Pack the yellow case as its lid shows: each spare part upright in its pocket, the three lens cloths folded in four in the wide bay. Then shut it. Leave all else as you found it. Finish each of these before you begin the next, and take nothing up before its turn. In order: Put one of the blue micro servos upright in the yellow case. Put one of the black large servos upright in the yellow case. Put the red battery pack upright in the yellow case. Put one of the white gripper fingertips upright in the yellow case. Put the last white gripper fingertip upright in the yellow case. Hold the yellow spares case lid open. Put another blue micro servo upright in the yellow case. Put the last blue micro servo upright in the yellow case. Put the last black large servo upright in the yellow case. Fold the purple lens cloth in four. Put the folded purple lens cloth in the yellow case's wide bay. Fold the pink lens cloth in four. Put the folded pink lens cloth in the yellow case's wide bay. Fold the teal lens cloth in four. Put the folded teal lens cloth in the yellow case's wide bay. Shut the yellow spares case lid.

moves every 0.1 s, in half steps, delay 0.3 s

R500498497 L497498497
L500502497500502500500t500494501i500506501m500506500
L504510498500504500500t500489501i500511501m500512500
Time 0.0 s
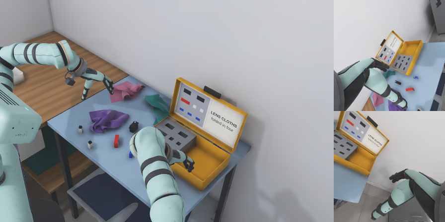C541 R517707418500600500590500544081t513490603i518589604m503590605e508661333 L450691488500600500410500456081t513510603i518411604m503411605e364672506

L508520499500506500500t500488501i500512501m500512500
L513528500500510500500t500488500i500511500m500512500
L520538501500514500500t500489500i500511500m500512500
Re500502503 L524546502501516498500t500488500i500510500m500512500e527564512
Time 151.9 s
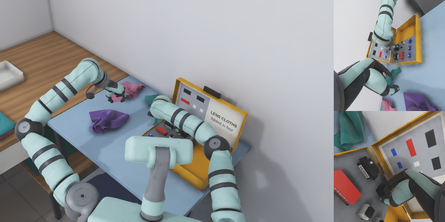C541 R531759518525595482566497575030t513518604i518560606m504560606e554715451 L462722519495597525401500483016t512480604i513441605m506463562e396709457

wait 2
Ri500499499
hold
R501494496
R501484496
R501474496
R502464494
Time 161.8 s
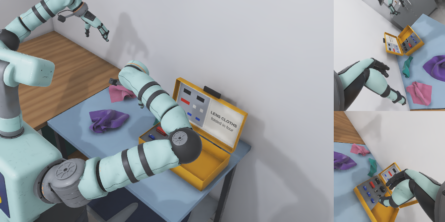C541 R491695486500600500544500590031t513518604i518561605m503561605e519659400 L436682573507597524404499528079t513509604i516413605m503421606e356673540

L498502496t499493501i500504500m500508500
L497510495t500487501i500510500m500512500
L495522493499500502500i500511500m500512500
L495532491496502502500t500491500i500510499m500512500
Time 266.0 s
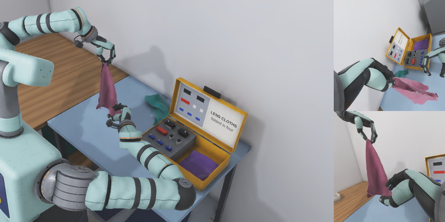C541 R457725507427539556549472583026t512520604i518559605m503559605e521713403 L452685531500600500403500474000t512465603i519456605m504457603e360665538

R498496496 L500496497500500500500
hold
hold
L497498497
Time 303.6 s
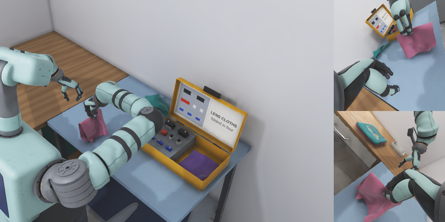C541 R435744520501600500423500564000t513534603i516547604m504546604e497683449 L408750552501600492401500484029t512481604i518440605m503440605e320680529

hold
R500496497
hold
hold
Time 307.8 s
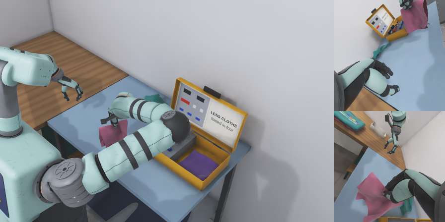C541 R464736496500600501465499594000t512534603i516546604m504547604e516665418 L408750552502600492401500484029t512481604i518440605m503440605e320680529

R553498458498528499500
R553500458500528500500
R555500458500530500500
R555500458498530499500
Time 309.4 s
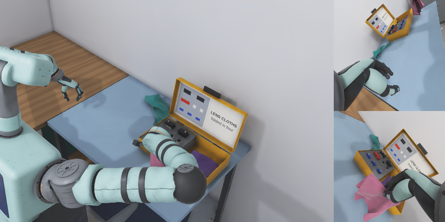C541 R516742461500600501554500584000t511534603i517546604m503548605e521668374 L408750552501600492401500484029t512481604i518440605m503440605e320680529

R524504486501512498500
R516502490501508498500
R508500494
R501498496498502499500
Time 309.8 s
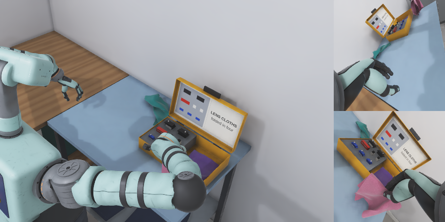C541 R523744457500600500563500578000t511534603i516546604m503548605e521669372 L408750552501600492401500484029t512481604i518440605m503440605e320680529

hold
R498496499500500500500
hold
hold
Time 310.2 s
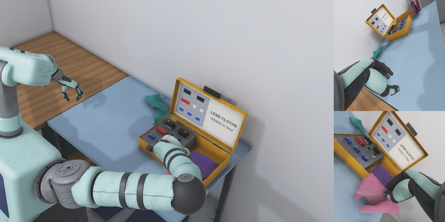C541 R525745456501600500565500576000t511534603i516546604m503548605e521669371 L408750552501600492401500484029t512481604i518440605m503440605e320680529

hold
hold
R498498499
R497498500
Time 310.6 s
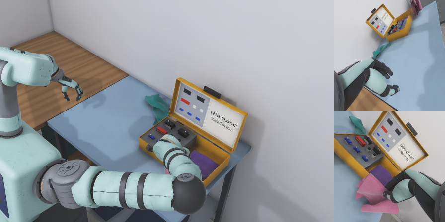C541 R525744457500600500565500576000t511534603i516546604m503548605e521669371 L408750552501600492401500484029t512481604i518440605m503440605e320680529

hold
hold
hold
hold
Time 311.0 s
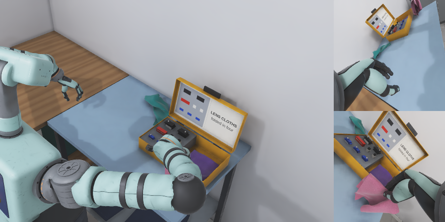C541 R525745457501600500565500576000t511534603i516546604m503548605e521669372 L408750552501600492401500484029t512481604i518440605m503440605e320680529

hold
hold
hold
hold
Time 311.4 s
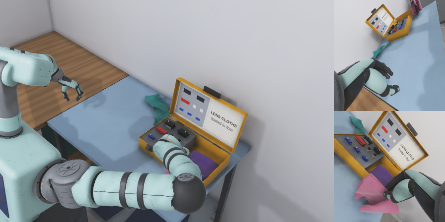C541 R525745457500600500565500576000t511534603i516546604m503548605e521669372 L408750552501600492401500484029t512481604i518440605m503440605e320680529

R503500503
R509504508
R515508513
R517512517
R522516523e507502532
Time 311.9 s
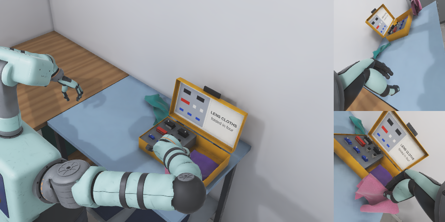C541 R526745457500600500565500576000t511534603i516546604m503548605e521670373 L408750552501600492401500484029t512481604i518440605m503440605e320680529

R527518527502500501500
R530518530
R530516530500500500500
R530514533
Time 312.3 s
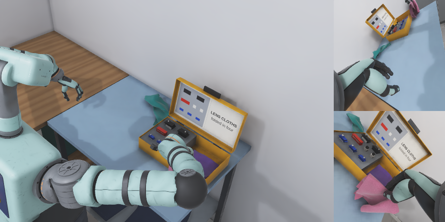C541 R530749462500600500565500576000t511534603i516546604m503548605e523671379 L408750552501600492401500484029t512481604i518440605m503440605e320680529

R529512534
R527512533
R526514532
R525512526
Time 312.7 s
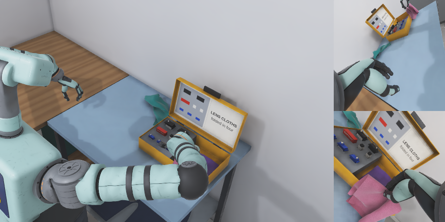C541 R538753471499600500565501576000t511534603i516546604m503548605e524674387 L408750552501600492401500484029t512481604i518440605m503440605e320680529

R521510522
R516506515
R510502510
R505500504
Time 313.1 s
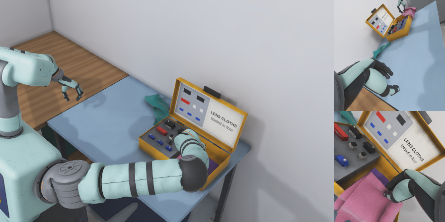C541 R543756477499600500565501576000t511534603i516546604m503548605e524677394 L408750552501600492401500484029t512481604i518440605m503440605e320680529

R500498500
hold
hold
hold
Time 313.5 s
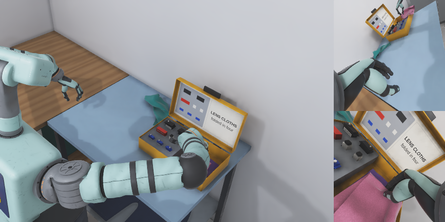C541 R545758479499600500565500576000t511534603i516546604m503548605e524678396 L408750552501600492401500484029t512481604i518440605m503440605e320680529

hold
R502498501
R506500505
R510502510
R513502513499500502500
R516504518497500500500
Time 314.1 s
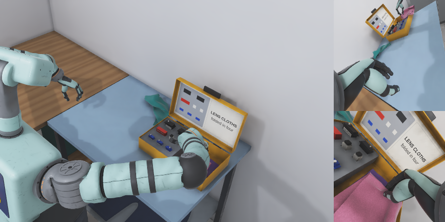C541 R545758480500600500565500576000t511534603i516546604m503548605e524678397 L408750552501600492401500484029t512481604i518440605m503440605e320680529

R519506521497500500500
R519508521496500502500
R518510520496502502500e494512539
R516514518496500505500e492514538
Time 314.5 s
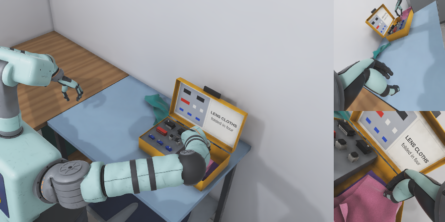C541 R549759484499600498565502576000t511534603i516546604m503548605e524680402 L408750552501600492401500484029t512481604i518440605m503440605e320680529

R514518517496500505500
R511518509496500502500
R506516505496500502500
R503512503
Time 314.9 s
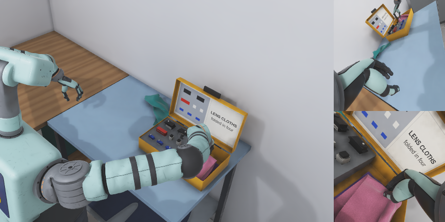C541 R553763488495600495565507576000t511534603i516546604m503548605e523683410 L408750552501600492401500484029t512481604i518440605m503440605e320680529

R502508501
R500502500500500500500
hold
hold
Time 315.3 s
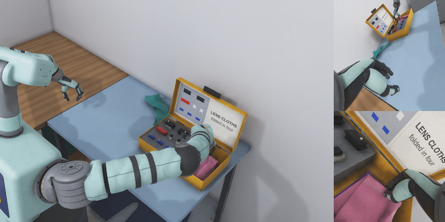C541 R554767490494600492565510576000t511534603i516546604m503548605e522686412 L408750552501600492401500484029t512481604i518440605m503440605e320680529

hold
Rt504513495i501492497m501497498
Rt503499500i501502500m500504500
Rt502489501i501510501m500508500
Rt501487502i501511501m500508501
hold
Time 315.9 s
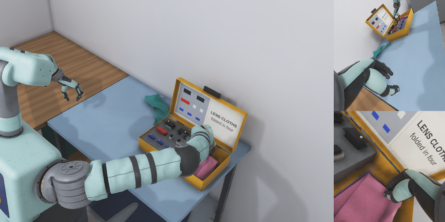C541 R554767490494600492565510576000t511534603i517546604m503548605e522686413 L408750552501600492401500484029t512481604i518440605m503440605e320680529

Ri500503500
hold
hold
hold
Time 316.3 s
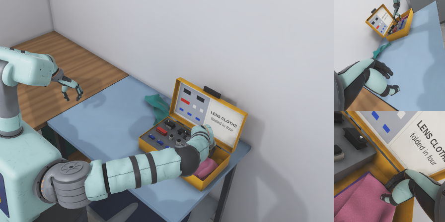C541 R554767490494600492565510576022t512522605i518557605m503557606e522686413 L408750552501600492401500484029t512481604i518440605m503440605e320680529

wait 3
R500498497501500498500
R501496498504500498500
R503496500507500495500
R502494501508500494500
R500486500508500494500
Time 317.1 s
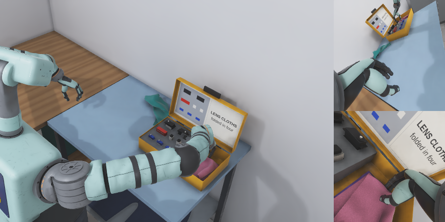C541 R555767490495600494565508576023t513522605i518557605m503557606e522686412 L408750552501600492401500484029t512481604i518440605m503440605e320680529

R500476500507500495500
R498468499505500497500
R497460495503500500500
R495460488505500504500
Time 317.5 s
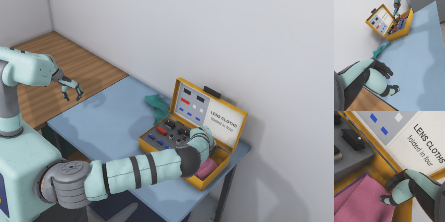C541 R555765491499600499565501576023t513522605i518557605m503557606e522685410 L408750552501600492401500484029t512481604i518440605m503440605e320680529

R493462484506500508500
R491466480508500512500
R489470478510500513500
R491474480510500510500
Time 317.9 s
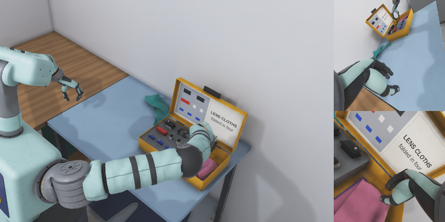C541 R555758490498600502565500576023t513522605i518557605m503557606e523680405 L408750552501600492401500484029t512481604i518440605m503440605e320680529

R493478484508500509500
R495482488505500507500e500492487
R495486491503500505500e499492494
hold
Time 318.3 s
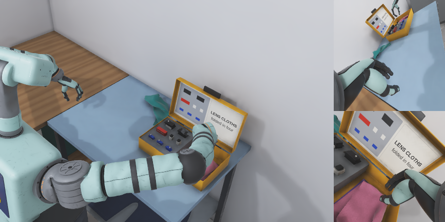C541 R553751486489599510565500576023t513522605i518557605m503557606e524678398 L408750552501600492401500484029t512481604i518440605m503440605e320680529

hold
hold
R495500496t500504499i500496500m500496499
R491502495497502503500t501508498i500497499m500497499
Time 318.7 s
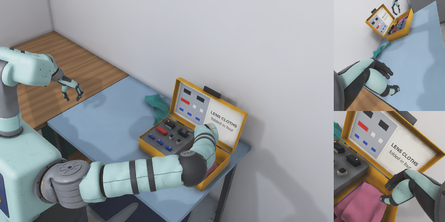C541 R552750485487598511565500576023t513522605i518557605m503557606e524677396 L408750552501600492401500484029t512481604i518440605m503440605e320680529

R488504495495504503500t500504500i500499500m500498500
R487506494495504503500t500503500i500498500m500499500
R482510493493506505500t501510497i500493498m500496499
R479512491489508507500t500501500i501500500m500499500
